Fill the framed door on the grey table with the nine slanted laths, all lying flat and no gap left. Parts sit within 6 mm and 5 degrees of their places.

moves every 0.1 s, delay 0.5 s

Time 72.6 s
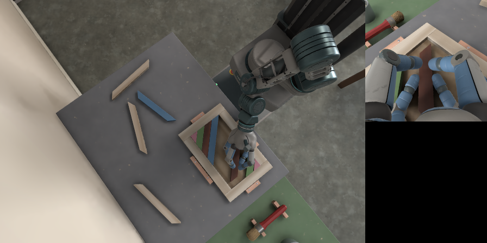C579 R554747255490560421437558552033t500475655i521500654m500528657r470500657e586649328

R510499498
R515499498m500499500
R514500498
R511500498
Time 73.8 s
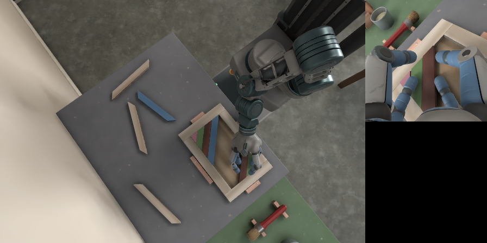C579 R561745253508564424454570555053t500465657i536500657m500536658r463500658e586647325

R498492500
R499483500500500501500
R501475500500500504500
R503472500501500508500
R504481500502500511500
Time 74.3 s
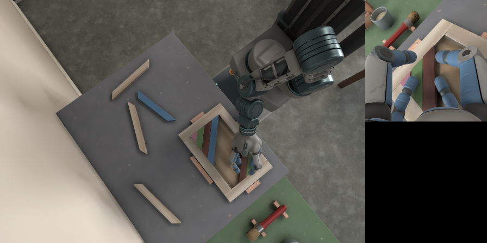C579 R561745253508565424454570555053t500465657i536500657m500537658r463500658e586647325

R504492499502500513500
R504498499502500513500
R504500499501500510500
R502500500501500507500e511501508
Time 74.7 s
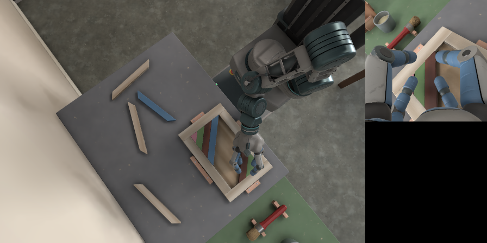C579 R561737253505565424451568555053t500465657i536500657m500536658r464500658e592644327

R501500500501500505500
hold
hold
hold
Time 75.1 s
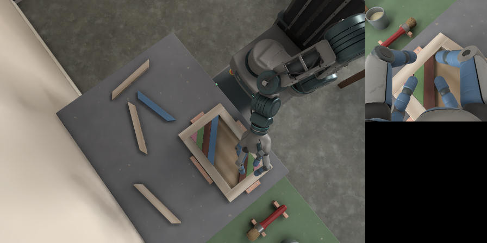C579 R563733253494567426440557556053t500464657i536500657m500536658r464500658e605641330

hold
hold
Re500497494
hold
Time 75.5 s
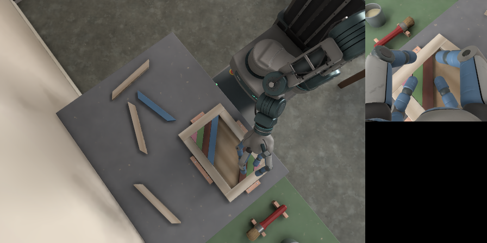C579 R563733253490567426436553557053t500464657i536500657m500536658r464500658e608642333

hold
hold
hold
hold
